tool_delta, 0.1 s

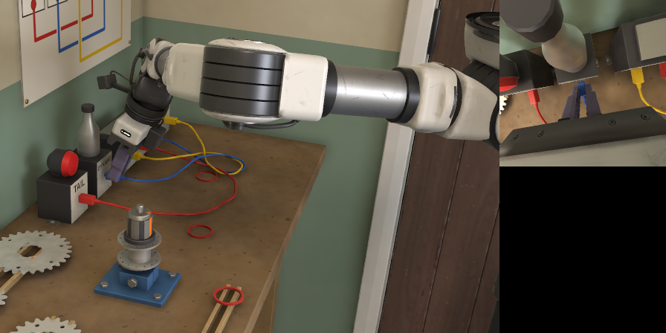R -188 541 1131, -36 93 9, 24 0 97, 12. Base. Camera 586, 3 41 91, 100 -8 0

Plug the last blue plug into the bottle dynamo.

R508499502500502500488 B500500500
